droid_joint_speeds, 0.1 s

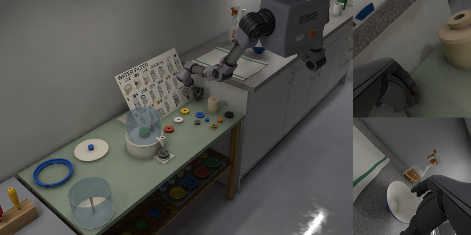R joints -5 15 133 0 -80 0, 443 -351 315, 19 -25 -95, 98 7 18, 96, tips 15 -12 123, 26 105 124, 5 106 125, -16 106 122, -40 102 103. L joints 24 4 54 41 -82 -98, 481 203 20, 0 0 -100, -1 100 0, 5, tips 15 -36 124, 21 -54 125, 5 -58 126, -11 -40 60, -27 -38 54. Torso joints 561. Base. Camera -1105 1380 1245, 69 -44 -57, -55 -83 -3

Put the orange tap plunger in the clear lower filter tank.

[0.00, 0.00, 0.00, 0.00, 0.00, 0.00, 0.00, 0.000, 0.000, 0.000, 0.000, 0.000, 0.000, 0.000, 0.000, 0.000, 0.000, 0.000, 0.000, 0.000, 0.000, 0.000, -0.16, 0.01, 0.56, -0.01, -0.30, 0.26, 1.00, 0.000, 0.000, 0.000, 0.000, 0.000, 0.000, 0.000, 0.000, 0.000, 0.000, 0.000, 0.000, 0.000, -0.006, -0.013, 0.000, 0.000, 0.000, 0.00]
